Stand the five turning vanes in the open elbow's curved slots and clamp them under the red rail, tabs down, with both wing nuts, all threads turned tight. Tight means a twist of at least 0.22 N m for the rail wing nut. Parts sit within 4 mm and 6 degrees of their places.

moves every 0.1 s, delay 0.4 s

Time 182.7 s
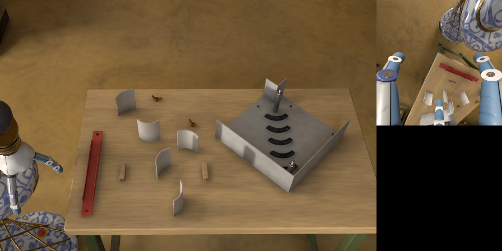C552 R400746399499600500509500600142t500418647i571541647m429541647e329678439

hold
R500499500t500506500i495497500m505497500
R500497500t500512500i490494500m510494500
Rt500511500i490494500m510494500
Rt500509499i491495499m509495499
Rt500506500i491495500m509495500
Rt500505500i490495500m510495500
Rt500506500i490494500m510494500
Rt500507500i490494500m510494500
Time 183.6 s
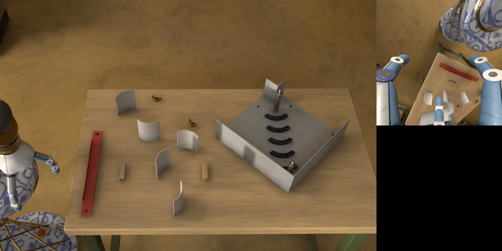C552 R400745399499600500509500600126t500429647i562536647m438536647e329678439

Rt500508500i490494500m510494500
Rt500508500i490494500m510494500
Rt500508500i490494500m510494500
R503499499500501500500t500508500i490494500m510494500
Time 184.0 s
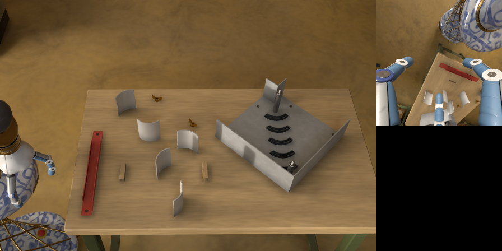C552 R400745399499600500509500600104t500436647i551530647m449530647e329678439

R510498498500505500500t500509500i489494500m511494500
R521497496500510499500t500510500i489494500m511494500
R532496494499515499500t500512500i489494500m511494500
R542497494499520499500t500512500i489494500m511494500
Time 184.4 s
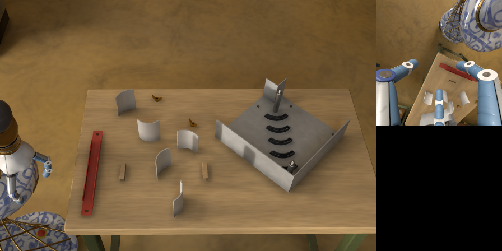C552 R400745399499600500509500600080t500446647i539523647m461523647e329678439

R552499494499524498500t500512500i491494500m509494500
R561502496500528497500t500513500i495497500m505497500
R568506499500531497500t500513500i496498500m503498500
R572511503500533497500t500503499i495497498m505497498
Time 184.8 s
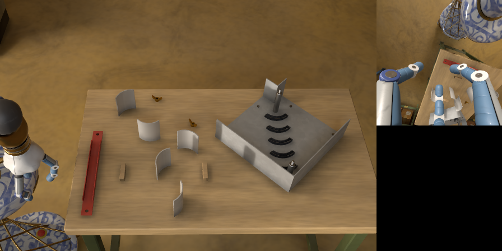C552 R408744397500600499522501597053t500458647i527516647m473516647e336678436

R575517508500535496500t500509496i485492493m515492493
R574523513501536495500t500504500i500500499m501500500
R572528518502536495500t500507499i495497498m505497498
R567531522503535495500t500497502i507504503m493504503
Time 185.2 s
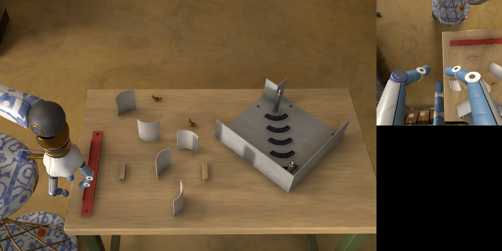C552 R433745395501600498559501581030t500474647i519511647m481511647e357681427

R560534525503533496500t500499500i503501501m497501501
R551535527503531496500t500499501i505503502m495503502
R544534526503528496500e533537506
R535530523503524496500i502501501e526533505
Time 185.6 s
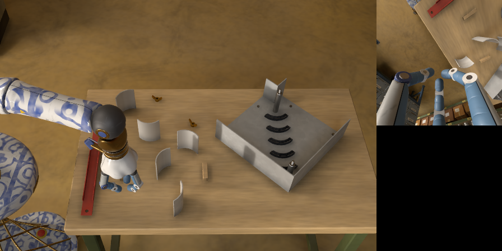C552 R465754400504600497592497540016t500480646i512507644m488507645e383694423

R526526520503520497500e519527506
R518519516502514498500e513520506
R511512510501509498500e509511503
R505505504m499500500e504503501
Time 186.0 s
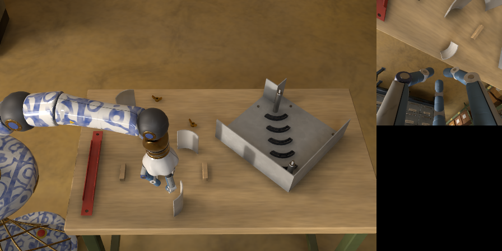C552 R488769411508600498600492494022t500480646i516509646m484509646e403712426

R502501501
hold
R500500500500500500500
hold
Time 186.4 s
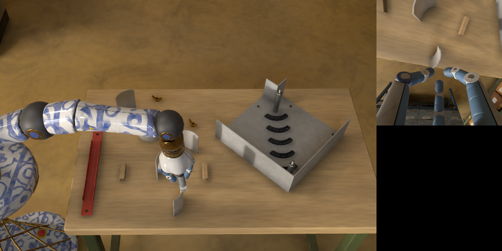C552 R496778418510599499595490472023t500480646i517510646m483510646e409721428

R500507499500500501500
R501520498
R503529498501500502500
R502530498501500502500
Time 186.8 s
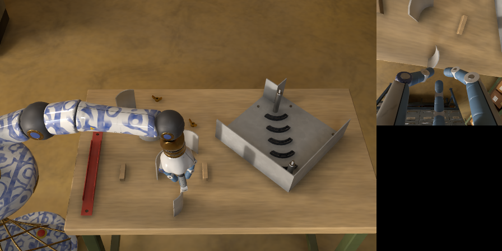C552 R497778418511599499595489471023t500480646i517510646m483510646e409722428

R502529498500500502500t500505500i496498500m504498500
R500525499
R499517500t500505500i496498500m504498500
R498507501t500505500i496498500m504498500
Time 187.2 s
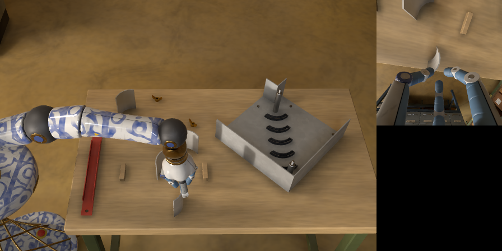C552 R497787418508600499595492471023t500480646i517510646m483510646e411725428

Rt500505500i496498500m504498500
Rt500505500i496498500m504498500
Rt500505500i496497500m504497500
Rt500505500i496497500m504497500
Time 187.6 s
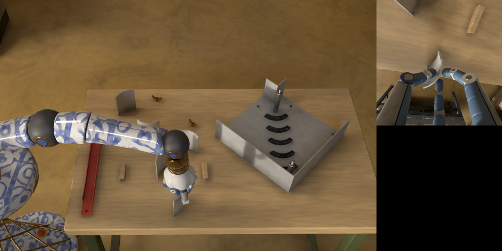C552 R497796417507600499595493471014t500485646i513508646m486508647e412728427

Rt500501499i499499499m501499499
Rt500505497i494496496m507496496
Rt500510494i489493492m512493492
Rt500512493i486491491m514491491
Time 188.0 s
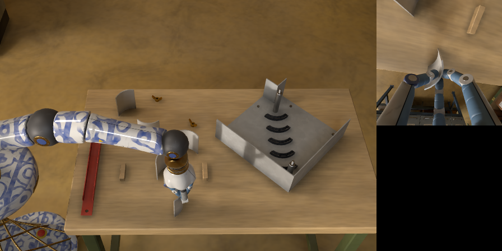C552 R497796417507600499595493471005t500490647i509506647m490506647e412727427

Rt500512493i488492492m511492492
R499492500m510491493
R499480501t500512494i489492493
R496466507500499500500
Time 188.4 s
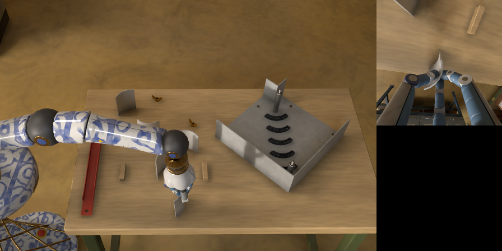C552 R497796417507600499595493471001t500491646i507505645m494505645e412727427

R492456515
R485453525500498501500
R480457534500497502500
R476464542500496502500t500512493i490491493m509491493
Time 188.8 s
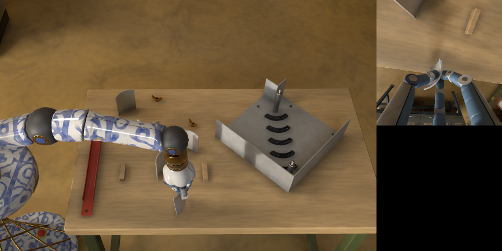C552 R497791418507600499595493471000t500491646i506505645m494505645e412726428

R473471547500496502500
R472476550500496502500
R471481551500496502500
R471486552500496502500
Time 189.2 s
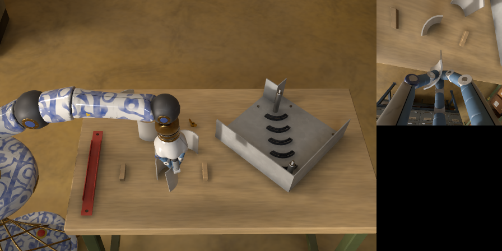C552 R491774428506600499596494474000t500491646i506505645m494505645e406716432

R470488552500496502500i490490493m509490493
R470491553501495502500
R470493553501495503500
R471495551501496503500
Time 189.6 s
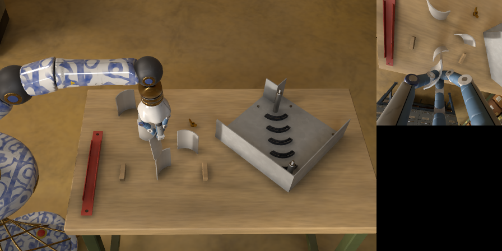C552 R478762452504600499598496480000t500491646i506504645m494505645e396703442

R473498548500496502500
R478499539500497501500i491491493m508490493
R484500528501498501500
R491500515501499501500
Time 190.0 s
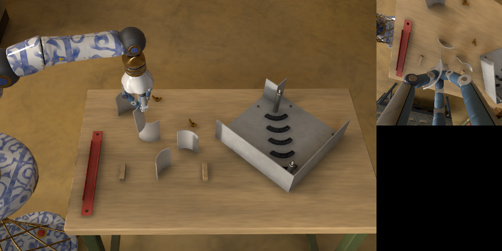C552 R465759475502600500599498487000t500491646i506504645m494504645e387697449

R497499506
hold
hold
R500500499
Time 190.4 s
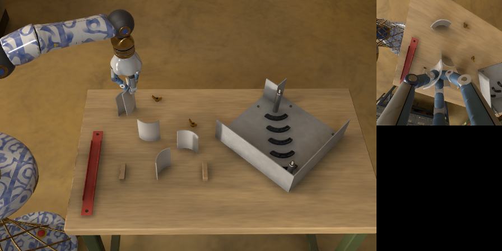C552 R457759490500600500600500491000t500491646i506504645m493504645e383695455

Ri492490493m507490494
B499502498
B498505496
B497508493
B497510491
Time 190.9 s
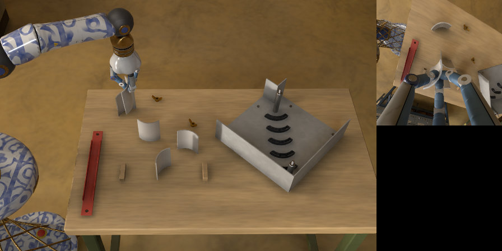C552 R457759491500600500600500491000t500491646i506504645m493504645e383695455

B496512489
Rt500514492i493491494m506490494 B495515488
B494517486
B494519484
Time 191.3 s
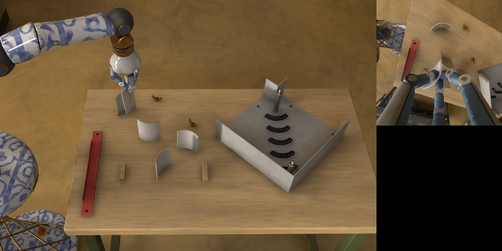C552 R457759491500600500599500490000t500491646i506504645m493504645e383695457

B493522482
B492524480
B491526478
B491528476
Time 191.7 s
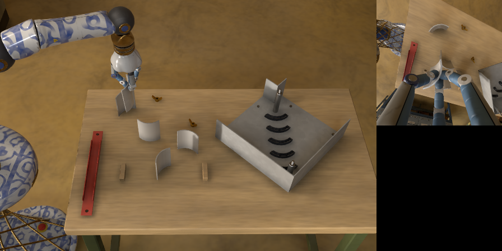C552 R457759493500600500599500486000t500491646i506504645m493504645e382695461

B490530474
Ri494490495m505490495 B490532473
B489533472
B488535470
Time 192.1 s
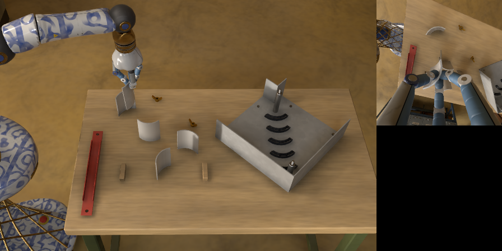C552 R458759495500600500598500479000t500491646i506504645m493504645e381695468

B488537469
B488539467
B488540466
B487541465
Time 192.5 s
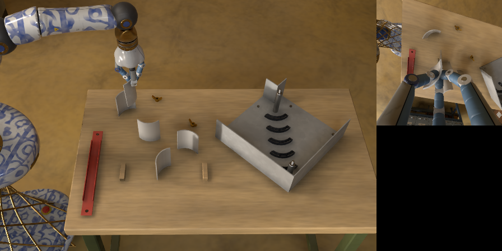C552 R459759498500600500596500471000t500491646i506504645m493504645e380695477

B486542465
B486543464
B486544463
B486545462
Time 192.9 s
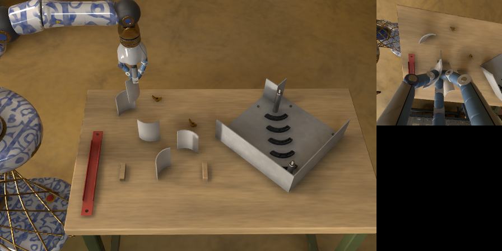C552 R461759501500600500592500462000t500491646i506504646m493504645e380695488

B486546461
Rt500515491 B486546461
B485546461
B485546461
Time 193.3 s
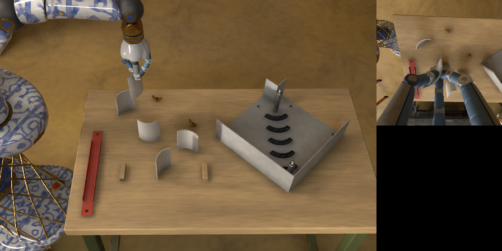C552 R463759504500600500588500452000t500491646i506504646m493504645e381695500

B485547460
B486547460
B486547461
B485546461
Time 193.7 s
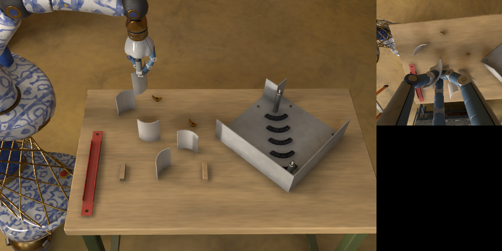C552 R465759507500600500582500443000t500491646i506504646m493504645e384695513

B485546461
B486545462
B486545462
B486544463
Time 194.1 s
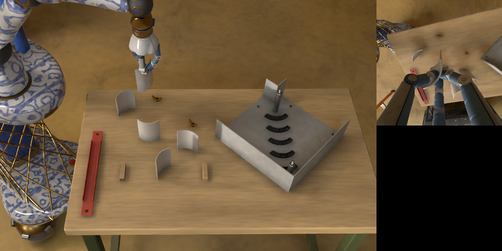C552 R469759511500600500574500433000t500491646i506504646m493504645e388695526

B486543464
Rm504491496 B487542465
B487541465
B488539466
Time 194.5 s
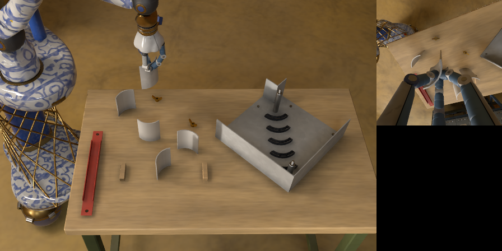C552 R472759513500600500566500424000t500491646i506504646m493504645e394695538

B488537468
B488536470
B488535471
B489533472
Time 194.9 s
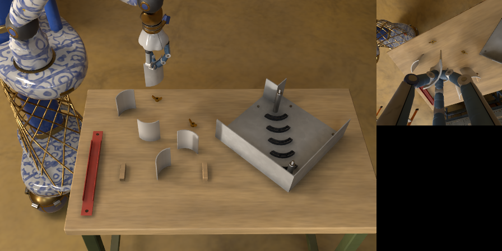C552 R476759515500600500557500418000t500491646i506504646m493504645e401695548

B490531474
B491529475
B491527477
B492525479
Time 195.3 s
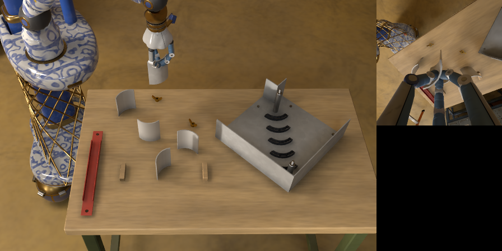C552 R479759517500600500549500413000t500491646i506504646m493504645e407695556

B492523481
B493521482
B494519484
B495516486
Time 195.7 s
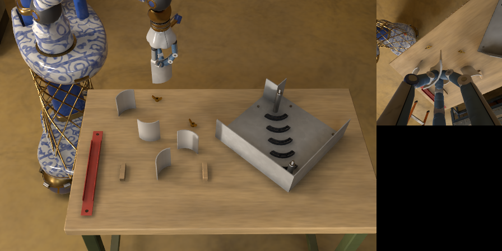C552 R481759518500600500543500410000t500491646i506504646m493504645e413695563

B495514488
B496511490
B497509493
B498506495
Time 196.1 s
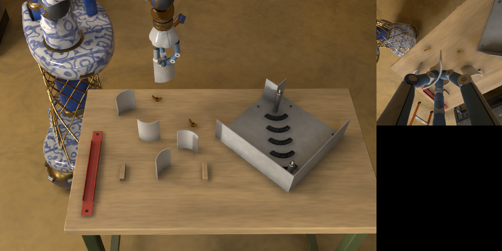C552 R483759518500600500539500408000t500491646i506504646m493504645e417695567

B498504497
hold
B500503498
B502508497
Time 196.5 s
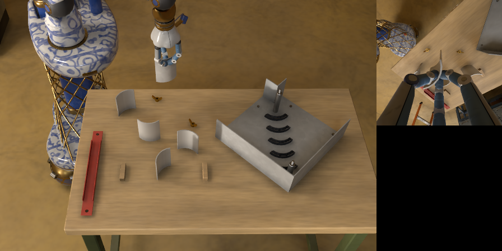C552 R484759519500600500536500407000t500491646i506504646m493504645e420695569

B503514495
B504519493
B504524490
B505529488
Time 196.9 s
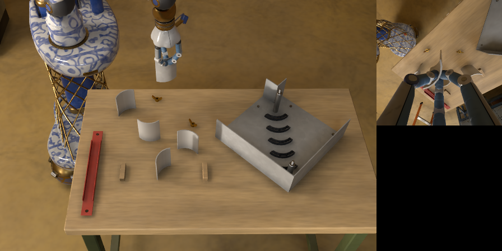C552 R484758519500600500535500406000t500491646i506504646m493504645e421695570

B506534487
B507539486
B508543484
B508547482
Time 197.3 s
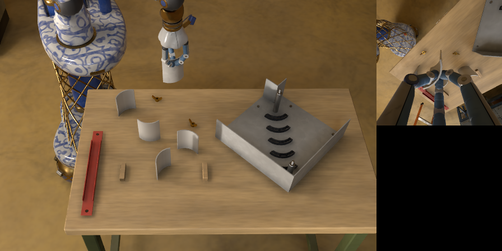C552 R490759518500600500533500406000t500491646i506504646m493504645e428695570

B509550481
B510553480
B510555479
B510556478
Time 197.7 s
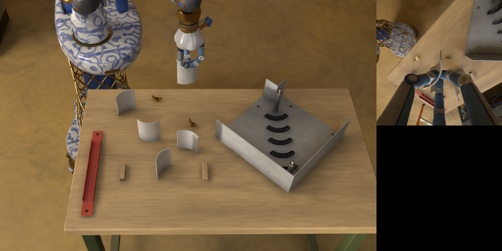C552 R504759516500600500528500404000t500491646i506504646m493504645e442695571

B511558478
B511559478
B511559477
B511558477
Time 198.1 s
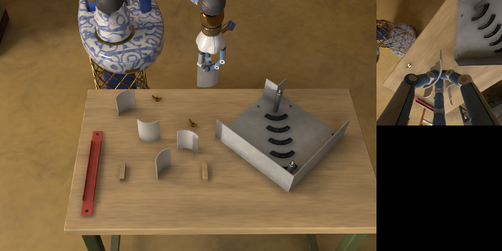C552 R519759512500600500523500403000t500491646i506504646m493504645e462695571

B511557478
B511556479
B510554480
B509552480
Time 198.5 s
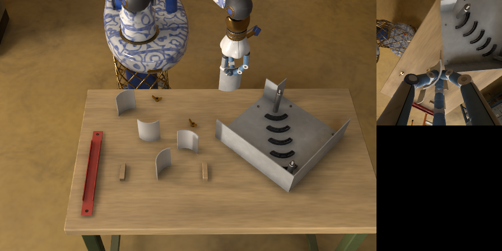C552 R539759507500600500516500401000t500491646i506504646m493504645e484695570

B509549481
B508545483
B508541485
B507537486
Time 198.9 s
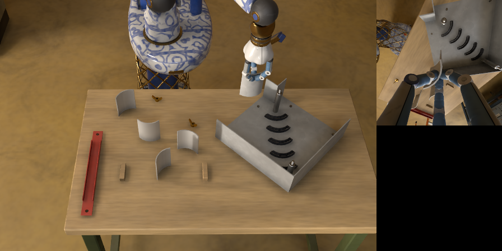C552 R554759502500600500510500401000t500491646i506504646m493504645e505695567

B506532487
B504528489
B504523492
B503517494
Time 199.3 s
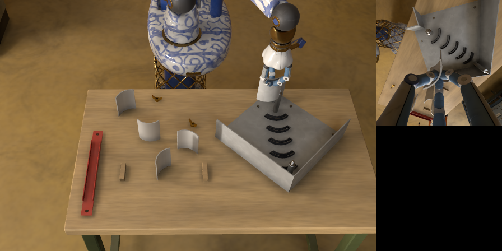C552 R569759495500600500504500400000t500491646i506504646m493504645e522695564

B502511496
B501506497
hold
hold
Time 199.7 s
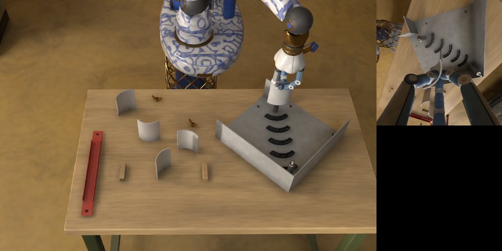C552 R576759492500600500501500400000t500491646i506504646m493504645e533695562

hold
hold
hold
R500501500
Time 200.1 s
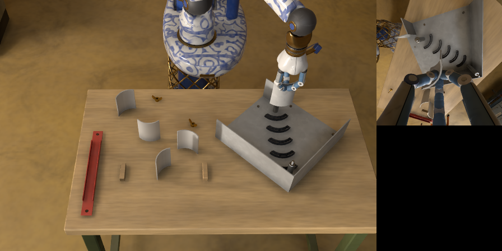C552 R577759491500600500501500400000t500491646i506504646m493504645e535695561

R501505501501500500500
R503522501
R504541501502500500500
R505553501503500499500
R505555502
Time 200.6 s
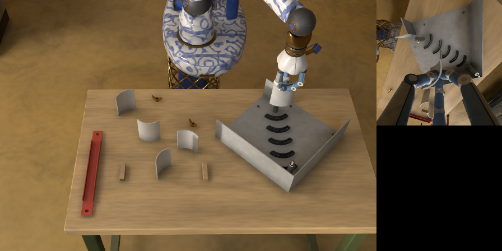C552 R577759491500600500501500400000t500491646i506504646m493504645e535695561

R503546502501500500500
R502531501501500500500
R501515501
R500504500
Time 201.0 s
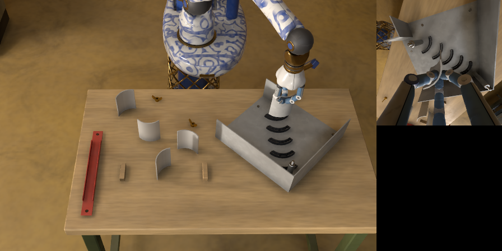C552 R579777492501600504501504400000t500491646i506504646m493504645e537698558

hold
hold
R501504500500501499500
R502508500501502498500
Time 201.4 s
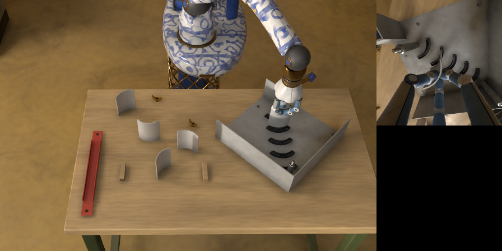C552 R580789492501600505501505400000t500491646i506504646m493504645e538701555

R502510500501502499500
R501510500
R500511501
R499510500
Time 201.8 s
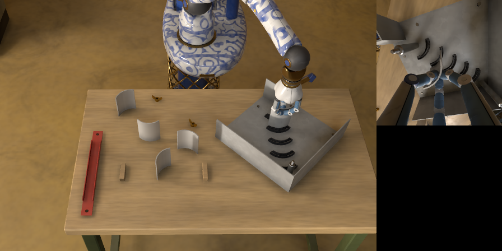C552 R580790492501600505500505400000t500491646i506504646m493504645e538701555

R499506500
R500502500
hold
hold
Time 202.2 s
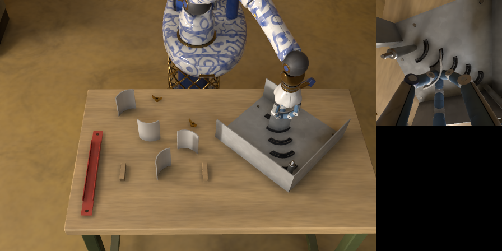C552 R581795492502600506499506400000t500491646i506504646m493504645e539702553

Rt500512494i495494496m504494497
Rt500504498i499497499m501498499
Rt500499500i501500500m499500500
Rt500499500i501500500m499500500
Rt500498500i502501500m498501500
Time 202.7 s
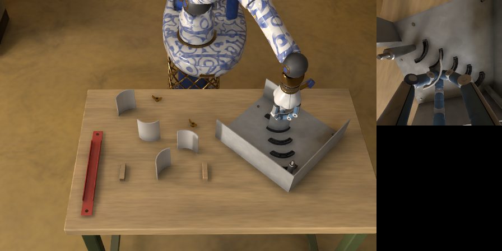C552 R581796492502600506499506400000t500491646i506504646m493504645e539703553

Ri502501500m497501500
Rt500495499i506503500m494503500
Rt500494499i507504500m494503500
Rt500495500i506503501m495503501
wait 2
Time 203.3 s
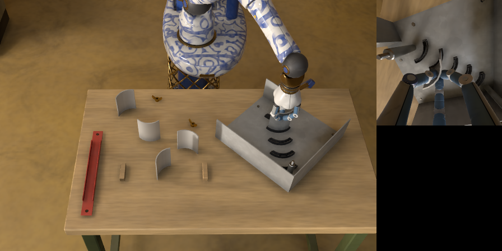C552 R581796492502600506499506400005t500488647i508505646m491505646e539703553

hold
R500492499t500498500i502501500m498502500
R498483498
R490478498i502501500m498501500
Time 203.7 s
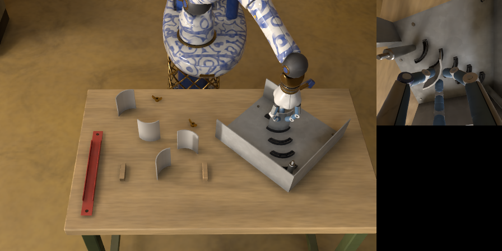C552 R581796492502600506499506400018t500482646i515508646m485508646e539703553

R480477498
R464480497499500500500
R450483495
R441487494499501501500
